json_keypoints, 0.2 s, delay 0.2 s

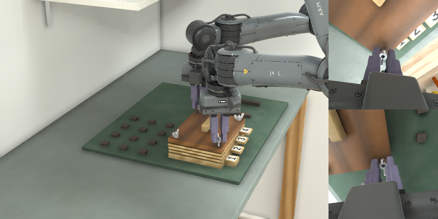R 316 -6 97, 0 0 -100, 100 0 0, 14. L 196 163 97, 0 0 -100, -86 -50 0, 14. Base. Camera -207 1351 737, 39 -83 -41, -91 -42 -1
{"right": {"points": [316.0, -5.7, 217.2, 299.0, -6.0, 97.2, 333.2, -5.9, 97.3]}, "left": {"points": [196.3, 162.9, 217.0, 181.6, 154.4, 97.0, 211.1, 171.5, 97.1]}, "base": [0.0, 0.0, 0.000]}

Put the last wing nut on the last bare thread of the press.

{"right": {"points": [316.0, -5.6, 208.8, 301.5, -5.9, 88.8, 330.7, -5.8, 88.8]}, "left": {"points": [196.6, 163.1, 208.7, 184.2, 155.9, 88.7, 208.9, 170.2, 88.7]}, "base": [-0.1, -0.1, 0.000]}
